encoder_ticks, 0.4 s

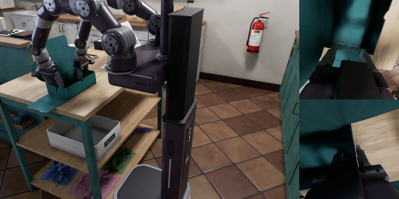R joints -15 56 11 88 -22 18 37, 517 -91 45, 16 -8 -98, -2 -100 8, 44. L joints 0 43 33 69 26 38 -112, 516 131 83, 1 -27 -96, -100 1 -1, 75. Torso joints 831. Base. Camera -412 927 602, 37 -79 -49, -91 -42 0
1874,2684,2170,3054,1798,2256,2464,44,2050,2532,2423,2834,2342,2480,776,75,831,0,0,2048

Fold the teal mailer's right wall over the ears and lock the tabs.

1844,2538,2452,2953,1305,2205,2968,44,2048,2555,2417,2820,2334,2486,786,76,830,0,0,2048
